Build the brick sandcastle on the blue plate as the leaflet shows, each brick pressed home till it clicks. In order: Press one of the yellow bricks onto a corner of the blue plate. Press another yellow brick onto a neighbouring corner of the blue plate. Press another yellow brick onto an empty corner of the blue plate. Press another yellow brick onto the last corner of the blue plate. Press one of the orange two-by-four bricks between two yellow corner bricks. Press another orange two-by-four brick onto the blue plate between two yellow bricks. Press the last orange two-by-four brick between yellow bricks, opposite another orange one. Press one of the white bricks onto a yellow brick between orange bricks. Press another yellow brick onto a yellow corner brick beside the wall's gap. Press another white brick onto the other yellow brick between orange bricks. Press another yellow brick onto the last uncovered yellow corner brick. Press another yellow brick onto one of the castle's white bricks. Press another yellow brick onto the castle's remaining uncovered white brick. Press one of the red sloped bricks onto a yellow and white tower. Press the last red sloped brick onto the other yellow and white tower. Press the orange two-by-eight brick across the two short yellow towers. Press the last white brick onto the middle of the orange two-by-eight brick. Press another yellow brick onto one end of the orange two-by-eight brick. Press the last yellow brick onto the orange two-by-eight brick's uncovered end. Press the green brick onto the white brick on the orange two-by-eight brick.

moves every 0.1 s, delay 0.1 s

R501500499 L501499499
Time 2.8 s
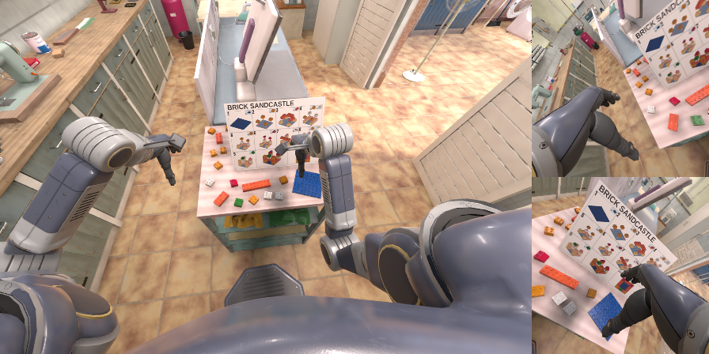C558 R525622345500600500482500598096t515488623i521606624m504606625r487607622l472604602e550629273 L431606327500600500518500402096t515512623i521394624m504394625r487393622l472396602e384593257

hold
Li501500500r500511501l500502501
Li502500500m501500500r500542494l502524507
Li502500500m502500500r502564467l506554496
Lr503552448l507561468
Lr502524456l504538454
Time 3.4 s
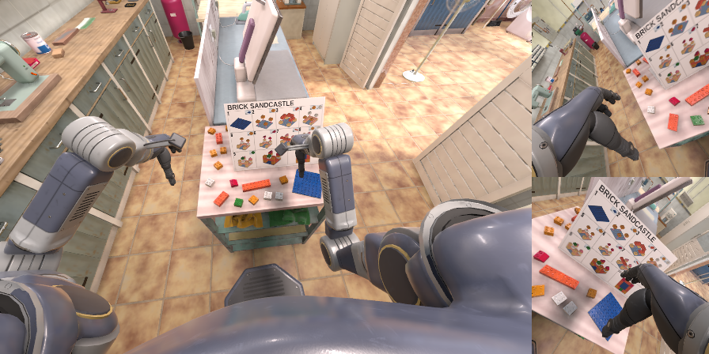C558 R525622345500600500482500598096t515488623i521606624m504606625r487607622l472604602e550629273 L431606327500600500518500402096t515512623i523395624m505394625r488437614l474422609e384593257

Ll502512463
Lr500500495l500500483
Lr500499495l501500494
Lr500499496
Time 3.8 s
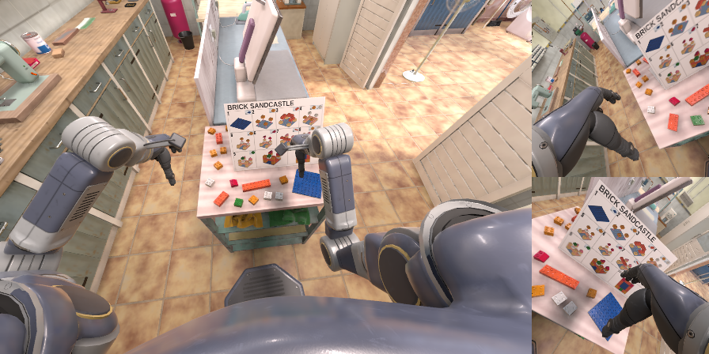C558 R525622345500600500482500598096t515488623i521606624m504606625r487607622l472604602e550629273 L431606327500600500518500402096t515512623i523394624m506394625r490461570l479461562e384593257

Ri501500500r500489501l500498501
Ri502500500m501500500r500458494l502476507
Rm502500500r502437467l506446496
Rm502500500r503449447l507439468
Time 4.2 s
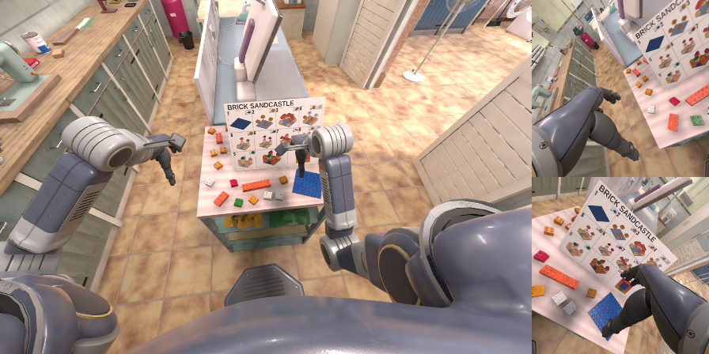C558 R525622345500600500482500598096t515488623i522605624m504606625r487591622l472598605e550629273 L431606327500600500518500402096t515512623i523394624m506394625r490460567l479461559e384593257

Ri501500500r502476456l505461455
Rr501496479l501489465
Rl500501483
Rr500500498
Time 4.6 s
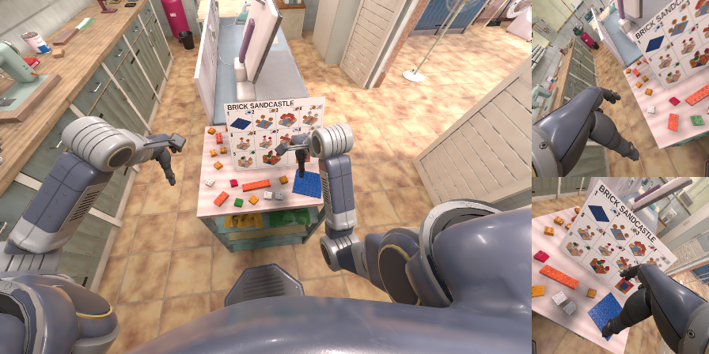C558 R525622345500600500482500598096t515488623i524605624m506606625r490540571l478538566e550629273 L431606327500600500518500402096t515512623i523394624m506394625r490460567l479461559e384593257

R500498500r500501496l501500497
R497493502502498502500
R493485507505496504500r500500498e506496512
R489475511507493505500r500500499e512493520
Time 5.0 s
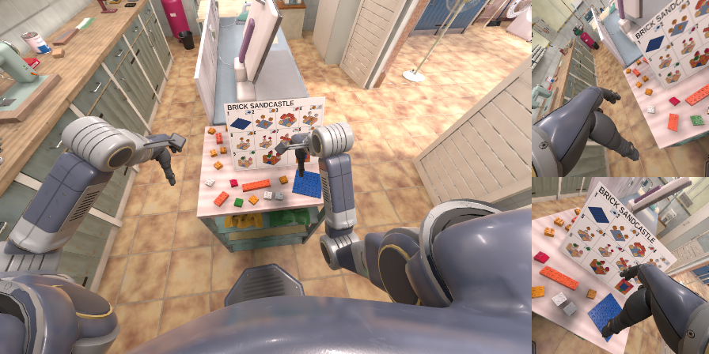C558 R524621345499600501481499598096t515488623i524605624m506606625r490540567l479539560e550629274 L431606327500600500518500402096t515512623i523394624m506394625r490460567l479461559e384593257

R487468513508491505500e516489527
R487463512509489505500e522485530
R488462508510487504500e530481530
R491464503508485502500e538477528
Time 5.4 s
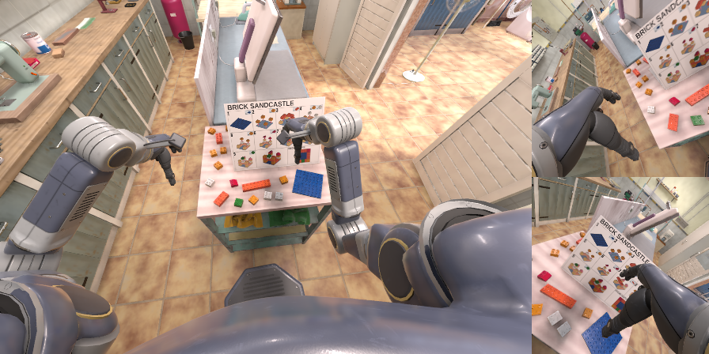C558 R518608351491599512469486594096t515488623i524605624m506606625r490540567l479539560e557624284 L431606327500600500518500402096t515512623i523394624m506394625r490460567l479461559e384593257

R495472498505485500500e543473525
R500481493502486497500e548470519
R506492488499488495500e550467511
R511500484495490494500e548466504
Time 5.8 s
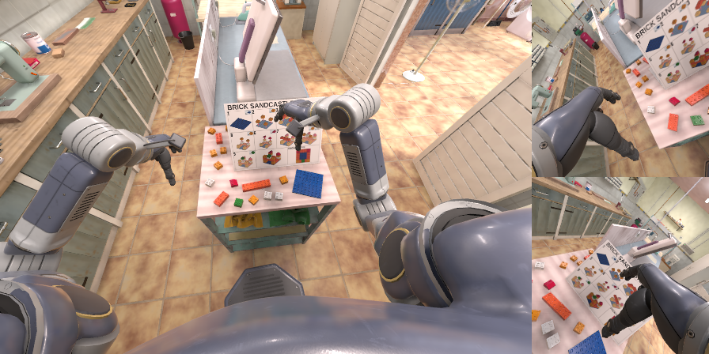C558 R515596351489598518449479584096t515488623i524605624m506606625r490540566l479539560e575613295 L431606327500600500518500402096t515512623i523394624m506394625r490460567l479461559e384593257

R514507483492493494500e544468498
R516510483491495495500e538471494
R515510485492497496500e530476492
R513508488493498496500e521482494
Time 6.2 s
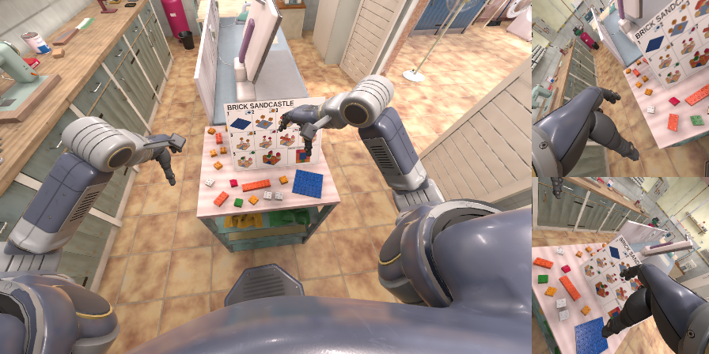C558 R521598344496600507439492578096t515488623i524605624m506606625r490540566l479539560e594599295 L431606327500600500518500402096t515512623i523394624m506394625r490460567l479461559e384593257

R508505492495499498500e511489496
R503502496e504495498
hold
hold
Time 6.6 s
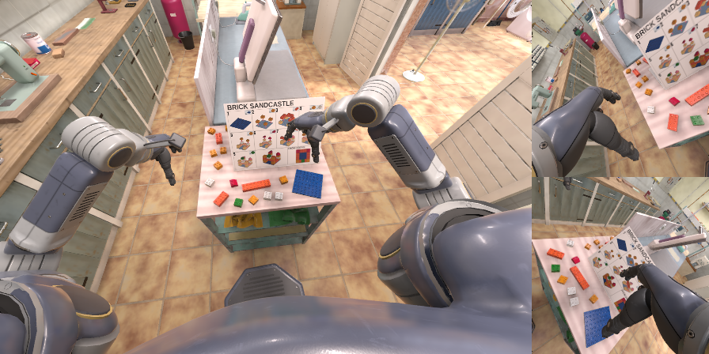C558 R525601341500600500437500578096t515488623i524605624m506606625r490540566l479539560e600593293 L431606327500600500518500402096t515512623i523394624m506394625r490460567l479461559e384593257

hold
hold
hold
R500499498
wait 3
R501501499 L500501499
R501505499e500505501 L500505499e500505500
